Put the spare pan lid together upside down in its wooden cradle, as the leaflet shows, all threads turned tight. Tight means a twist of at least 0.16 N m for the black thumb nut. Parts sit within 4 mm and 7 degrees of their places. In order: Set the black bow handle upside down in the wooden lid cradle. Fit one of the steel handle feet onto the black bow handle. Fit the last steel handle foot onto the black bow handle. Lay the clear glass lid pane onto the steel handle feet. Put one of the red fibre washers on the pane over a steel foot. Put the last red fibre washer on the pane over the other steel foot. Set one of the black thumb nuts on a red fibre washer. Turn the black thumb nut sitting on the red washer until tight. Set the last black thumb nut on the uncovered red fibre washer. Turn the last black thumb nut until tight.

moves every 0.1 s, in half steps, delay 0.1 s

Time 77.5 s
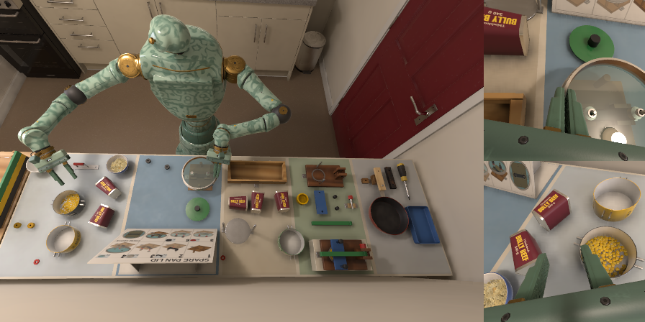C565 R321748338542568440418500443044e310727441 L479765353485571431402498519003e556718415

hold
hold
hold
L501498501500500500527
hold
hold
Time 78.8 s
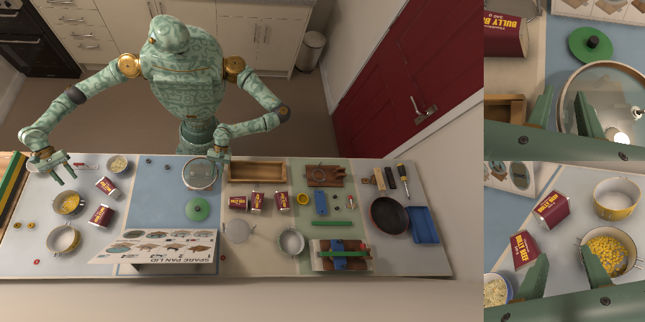C565 R321748338542568440418500443044e310727441 L480764353484570430402499521030e556717415

L510474499479520506500
L514478498474524510506
L521484494468528513500
L526488492467532514500
L533490491468534516500
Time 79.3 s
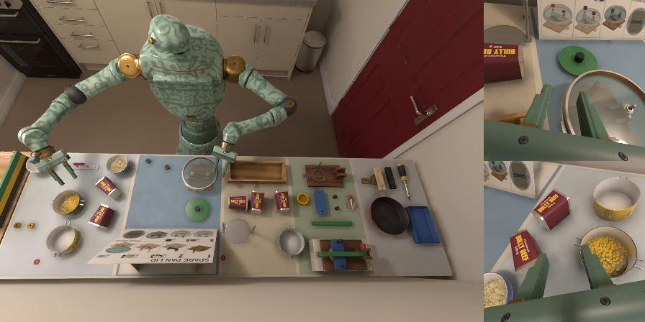C565 R321748338542568440418500443044e310727441 L483758352467553422408499539036e565718427

L541488491471534519500
L548486490474534519500
L556484489480534516500
L564482487485530511500
L571476485491526508500
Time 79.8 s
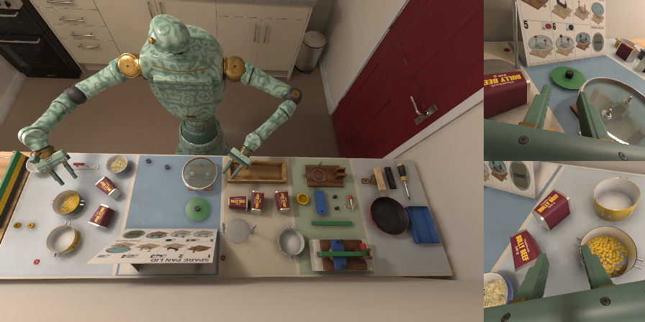C565 R321748338542568440418500443044e310727441 L494755349437526427424500565036e573720443

L574468486496520504500
L577462486500512500500
L577456488506506495500
L578454493510500490500
L578452496513494485500
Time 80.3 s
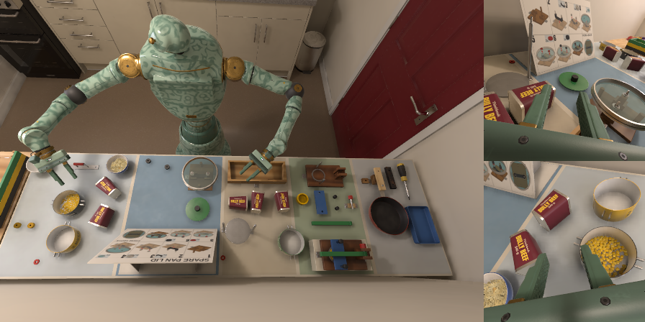C565 R321748338542568440418500443044e310727441 L514747345427524437435500576036e575716448

L576452500516490482500
L572454507518486481500
L566458512519484482500
L563460518519480482500
L559462522519480482500
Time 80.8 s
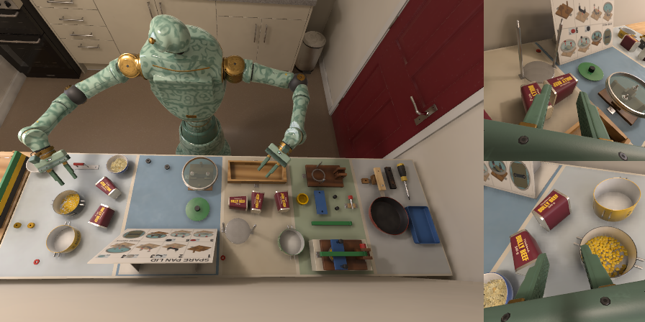C565 R321748338542568440418500443044e310727441 L534735346438544435428499569036e577707454

L553464524519480485500
L546470526516482488500
L542474527513484491500
L536476527512486492500
L532480522509490495500
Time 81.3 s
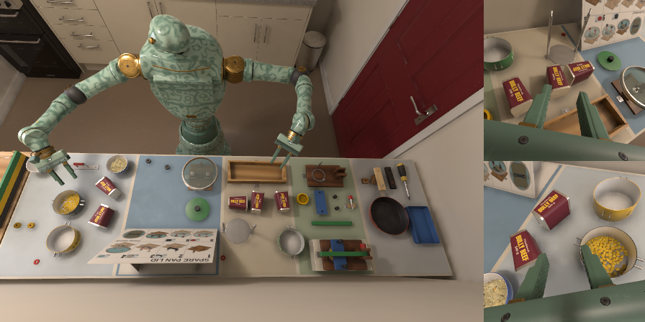C565 R321748338542568440418500443044e310727441 L548726352456561434417500555036e578703460

L528484518504494496500
L525486512503496497500
L521488508
L511492506
hold
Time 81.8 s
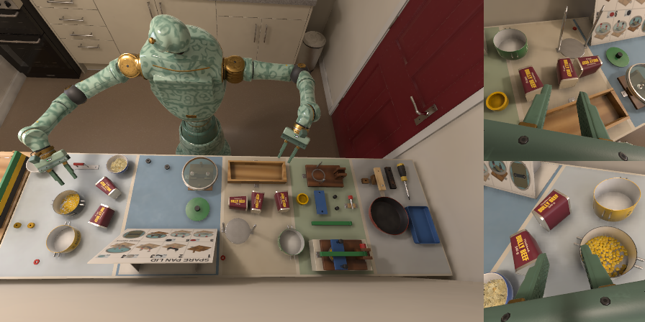C565 R321748338542568440418500443044e310727441 L555722357462566435413500550036e578702463

hold
L500500500
hold
B500503496
B500509490
B499517483
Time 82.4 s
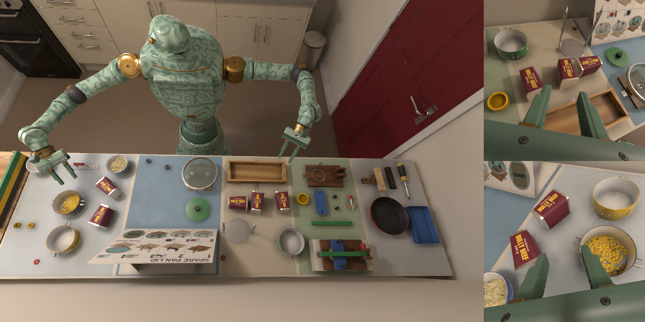C565 R320748339541568439417500444044e310727441 L555721356462566435414500551036e579702463

B499524476
B499530469
B499535462
B499541457
B499546451
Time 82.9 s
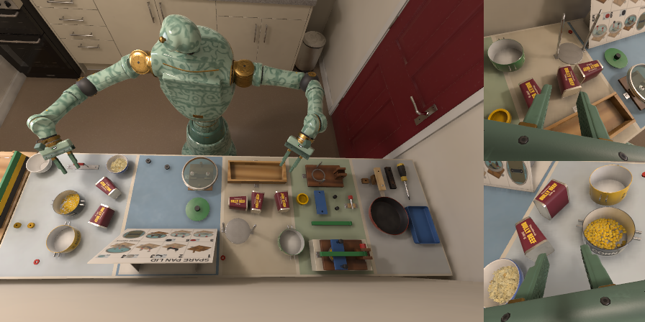C565 R320748351536568436413500451044e319727454 L555722346456566439419500559036e589702450

B500550447
B500554443
B500557440
B500559438
B500560437
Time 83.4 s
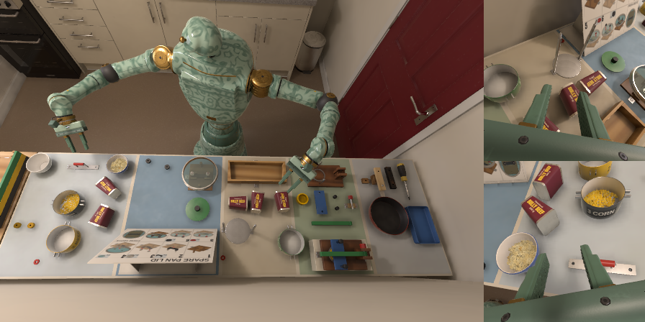C565 R323748379521568430404500472044e342727477 L551722322443566450434500575036e605702420

B500560437
B500559438
B500558439
B500556440
B499554444
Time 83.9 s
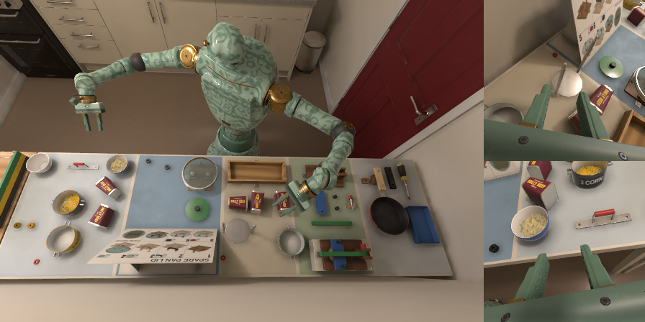C565 R333748407504568427400500495044e374727498 L542722299433566465453500588036e617702381

B499550448
B499545452
B500540457
B499535463
B499529470
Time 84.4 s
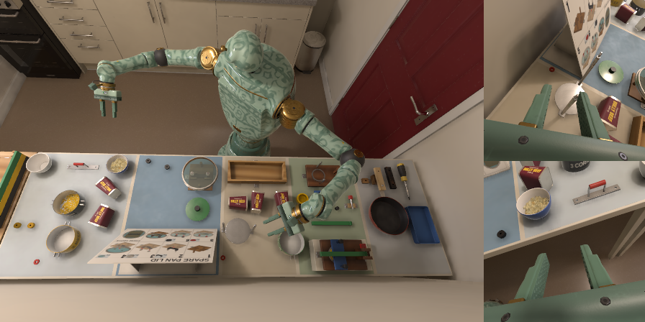C565 R344748426491568427401500513044e403727509 L531722283428566477469500595036e620702349

B499523476
B500516483
B500509491
hold
hold
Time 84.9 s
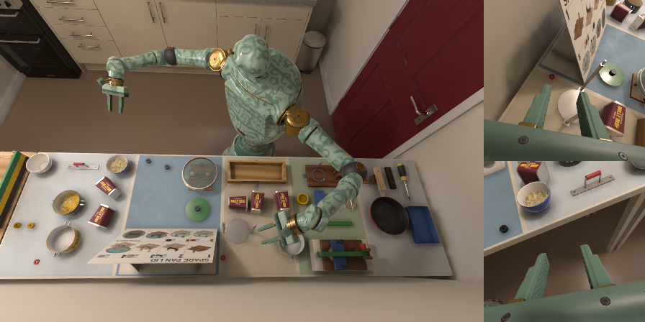C565 R350748432486568428402500519044e415727512 L527722277427566482476500597036e619702335

hold
hold
hold
L492506483500502500500
L480516464500506500503
